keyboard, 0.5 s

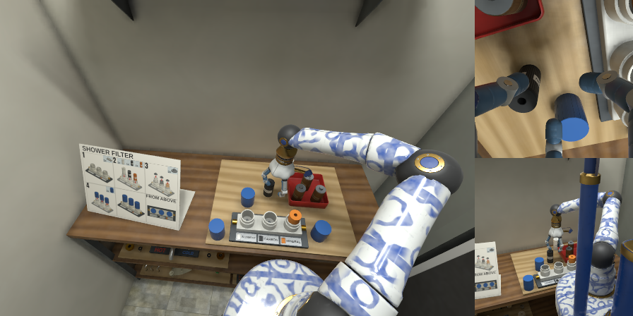R 158 672 476, -1 100 -2, -77 -2 -63, 54, tips 0 -35 146, 30 18 146, -30 18 146. Base. Head 5 47. Camera 819, 0 73 68, 100 0 0

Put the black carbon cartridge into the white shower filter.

> a19 f12 w44 x1
